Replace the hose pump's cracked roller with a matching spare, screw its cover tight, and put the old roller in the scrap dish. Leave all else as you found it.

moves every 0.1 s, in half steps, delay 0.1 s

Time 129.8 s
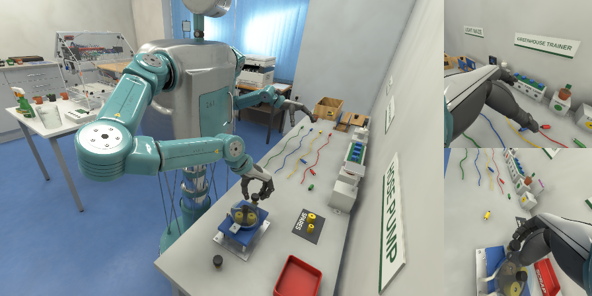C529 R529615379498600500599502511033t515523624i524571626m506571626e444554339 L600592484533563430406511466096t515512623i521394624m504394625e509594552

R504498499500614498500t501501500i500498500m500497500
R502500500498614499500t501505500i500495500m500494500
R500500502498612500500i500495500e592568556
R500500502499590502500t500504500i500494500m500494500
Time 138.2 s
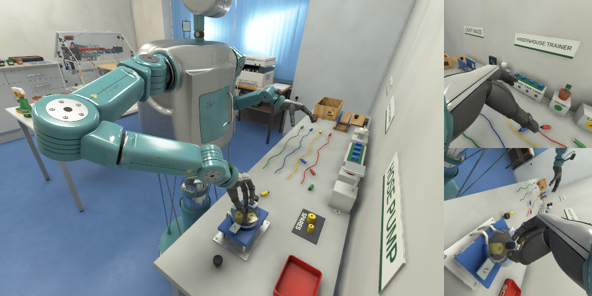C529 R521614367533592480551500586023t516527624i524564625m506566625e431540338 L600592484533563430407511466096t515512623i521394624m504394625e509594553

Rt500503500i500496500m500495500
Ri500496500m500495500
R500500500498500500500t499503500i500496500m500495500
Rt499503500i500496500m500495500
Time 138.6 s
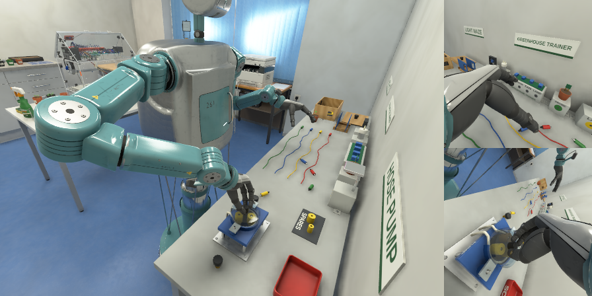C529 R521615367533592480551500586015t516530624i524560625m506560625e432541338 L600592484533563430407511466096t515512623i521394624m504394625e509594552

Rt500503500i500496500m500495500
Rt500501500i499500500m500499500
R500500498t501506498i499498499m500498498
Rt501510497i499497498m500497497
Rt501511497i499495498m500495497
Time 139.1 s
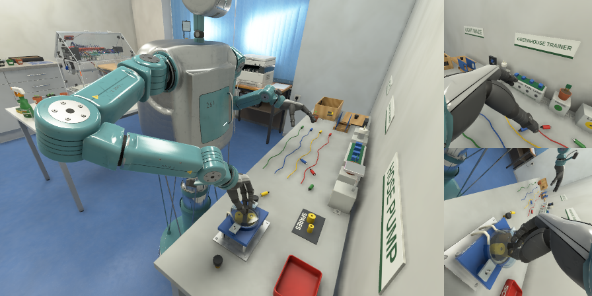C529 R521615367533592480551500586011t515531624i523559625m507558625e432541338 L600592484533563430407511466096t515512623i521394624m504394625e509594553

R500492500i499494498
R500478500t500508498i499495499
R500462500t500506499i500496499m499496499
R500452502
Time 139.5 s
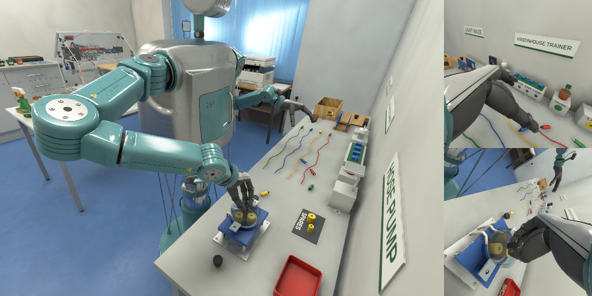C529 R521612367533592480551500586011t515532624i523558625m507557625e431540338 L600592484533563430407511466096t515512623i521394624m504394625e509594553

R520456514e511484495
R548472538e555494491
R575492556t500508498e590506488
R586506565t500507498e606518495
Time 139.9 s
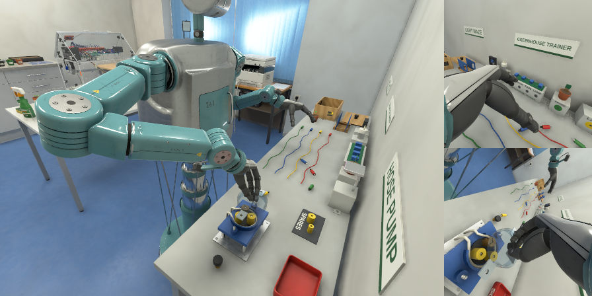C529 R527604372533592480551501586011t515532624i524558625m506557625e435538337 L600592484533563430407511466096t515512623i521394624m504394625e509594552

R586518567t500508498e610524504
R584526566t501509497i499496499m500496498
R579538563t501510497m500495498
R576552560i499495499
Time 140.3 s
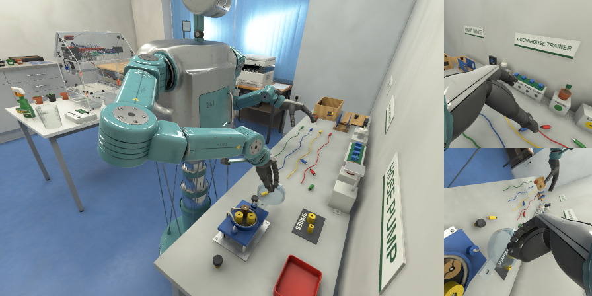C529 R545609385533592480551501586010t515532624i524558625m506557625e457543337 L600592484533563430407511466096t515512623i521394624m504394625e509594552

R569566553i499495498
R558578545
R541578533m500494497
R520568516
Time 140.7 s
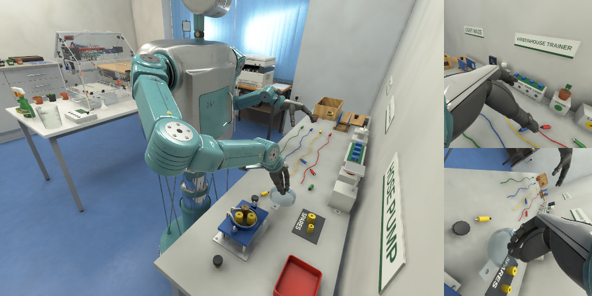C529 R559623396533592480551501586010t516533624i524558625m506557625e475553345 L600592484533563430407511466096t515512623i521394624m504394625e509594552

R505552503
R498536499
R498520500t500505499i499498499m500497499
R500510500500502498500t499500500i500500501m499500500
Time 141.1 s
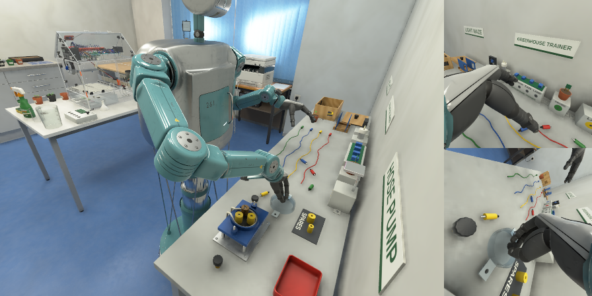C529 R561632397533592480551500586010t516532624i524558625m507557625e478559349 L600592484533563430407511466096t515512623i521394624m504394625e509594552

Rt500499500i500501500m500501500
R500502498t500499500i500502500m500502500
Rt500498500i500503500m500502500
Rt500498500i500504500m500503500
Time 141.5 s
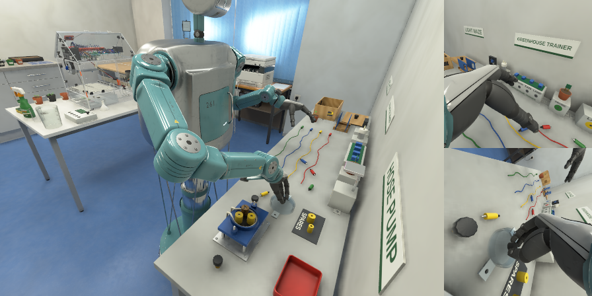C529 R561633397534592479552500586013t515530624i524559625m507559625e478561349 L600592484533563430407511466096t515512623i521394624m504394625e509594552

Rt500492500i500511500m500511500
Rt500495500i500512500m500510500
Ri500512500m500507500
Ri500508500
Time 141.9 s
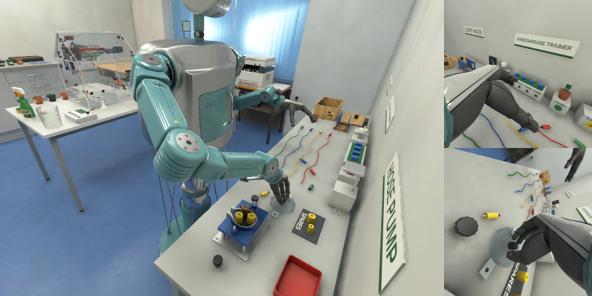C529 R561633397534592479552500586029t515524624i524568625m506569626e478560349 L600592484533563430407511466096t515512623i521394624m504394625e509594552

R500498500
R500480500i500503501
R498458499502502501500t500499500i500500501m500501500e499472486
R483440488507510502500i500497501
